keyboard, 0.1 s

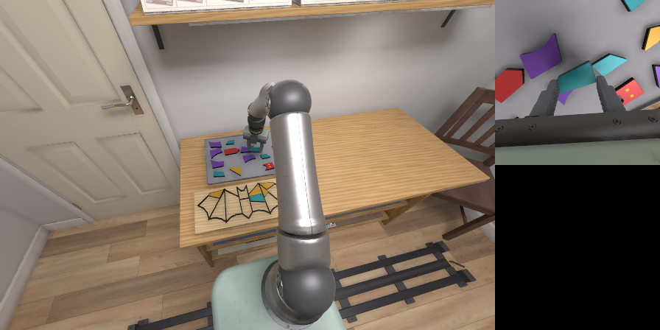R 39 667 660, 0 100 1, 95 0 -32, 52. Base. Head -14 50. Camera 726, 0 77 64, 100 0 0

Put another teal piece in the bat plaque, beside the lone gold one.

> a15 s22 e2 x10
